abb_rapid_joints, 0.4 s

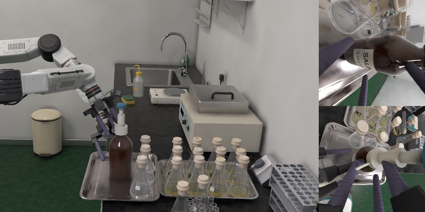R joints 103 29 75 92 33 99 154, 756 -147 1010, 53 -29 -80, 70 -39 60, 59. L joints 102 10 44 72 50 -20 -21, 765 -127 901, 35 -79 -50, 20 -46 86, 116. Torso joints 734. Camera 760 -1649 1643, 10 94 -33, 99 -9 5
T_ROB_R: MoveAbsJ [102.7,29.4,75.3,91.8,32.7,99.2,154.3], vmax, fine, tool0;
T_ROB_R: g_MoveTo 59.1;
T_ROB_L: MoveAbsJ [101.6,10.3,43.9,72.2,49.7,-19.5,-21.2], vmax, fine, tool0;
T_ROB_L: g_MoveTo 116.0;
Set_torso [734.3];

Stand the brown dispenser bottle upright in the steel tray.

T_ROB_R: MoveAbsJ [102.6,29.2,75.2,91.6,32.8,99.3,154.3], vmax, fine, tool0;
T_ROB_R: g_MoveTo 80.2;
T_ROB_L: MoveAbsJ [101.4,10.4,44.0,72.3,49.7,-19.3,-21.5], vmax, fine, tool0;
